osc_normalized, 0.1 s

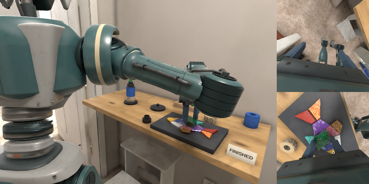R 204 -525 56, -1 0 -100, -57 82 1, 51. L 340 220 172, 0 0 -100, 4 -100 0, 110. Base. Camera -443 -354 357, 96 8 -28, 9 -100 1

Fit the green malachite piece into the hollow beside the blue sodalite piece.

[0.009, 0.000, -0.012, -0.010, -0.009, 0.014, 0.20, 0.000, 0.000, 0.000, 0.000, 0.000, 0.000, -1.00, 0.000, 0.000, 0.000]
